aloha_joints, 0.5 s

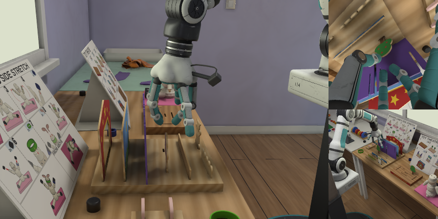R joints -16 31 94 -5 48 28, 644 151 156, 13 -3 -99, 98 -15 14, 24, tips 0 -20 146, 112 -36 129, 12 16 147, -12 16 146, -112 -36 129. Torso joints 595. Base. Camera 811 851 399, -21 -93 -30, -98 22 2
[-0.277, 0.543, 1.632, -0.083, 0.844, 0.480, 0.15, 0.000, -0.020, 0.146, 0.112, -0.036, 0.129, 0.012, 0.016, 0.147, -0.012, 0.016, 0.146, -0.112, -0.036, 0.129, 0.595, 0.000, 0.000, 0.000]

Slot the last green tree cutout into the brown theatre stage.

[-0.289, 0.559, 1.628, -0.080, 0.828, 0.489, 0.15, 0.000, -0.019, 0.146, 0.112, -0.036, 0.129, 0.011, 0.016, 0.146, -0.011, 0.017, 0.147, -0.112, -0.036, 0.129, 0.595, 0.000, 0.000, 0.000]
